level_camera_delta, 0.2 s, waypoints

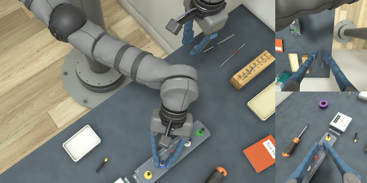R 68 746 89, -10 81 -58, -99 -1 15, 14. L 144 605 375, 0 100 0, -48 0 88, 22. Camera 821, 0 93 37, 100 0 0

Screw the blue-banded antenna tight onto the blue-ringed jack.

R500504498520498496500 L500500500
